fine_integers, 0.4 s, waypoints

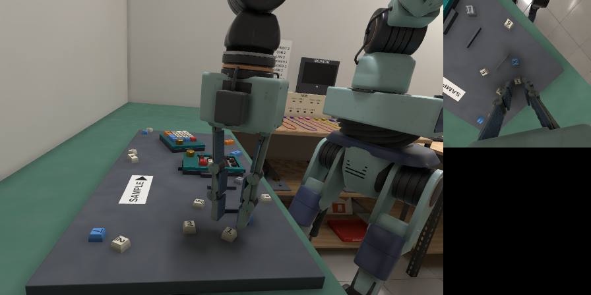R 553 116 68, 0 1 -100, -55 83 1, 26. Camera 748 374 253, -52 -80 -29, -85 52 10
55328,11606,6802,-9094,30035,105,2643

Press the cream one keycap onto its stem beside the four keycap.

55395,11869,6623,-8696,30114,52,2643
